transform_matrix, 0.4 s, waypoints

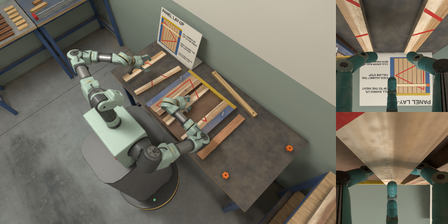R 508 26 896, 70 3 -72, 33 88 35, 43, tips 0 -38 146, 33 20 147, -9 6 139. L 482 420 987, 68 0 -73, -36 87 -34, 58, tips 0 38 147, 32 -19 147, -32 -18 147. Base. Camera -12 -516 2163, 26 40 -88, 75 -66 -8
right matrix: -0.636 0.331 0.697 0.508 0.483 0.875 0.025 0.026 -0.601 0.353 -0.717 0.896; gripper: 0.043; thumb: 0.000 -0.038 0.146; index: 0.033 0.020 0.147; middle: -0.009 0.006 0.139
left matrix: -0.638 -0.363 0.680 0.482 -0.494 0.869 0.000 0.420 -0.591 -0.336 -0.733 0.987; gripper: 0.058; thumb: 0.000 0.038 0.147; index: 0.032 -0.019 0.147; middle: -0.032 -0.018 0.147
base: 0.000 0.000 0.000

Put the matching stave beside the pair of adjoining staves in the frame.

right matrix: -0.634 0.338 0.696 0.513 0.481 0.876 0.013 0.025 -0.605 0.343 -0.718 0.896; gripper: 0.028; thumb: -0.001 -0.016 0.139; index: 0.013 -0.006 0.136
left matrix: -0.637 -0.363 0.680 0.482 -0.494 0.870 0.001 0.420 -0.592 -0.335 -0.733 0.986; thumb: 0.000 0.037 0.147; middle: -0.032 -0.018 0.146
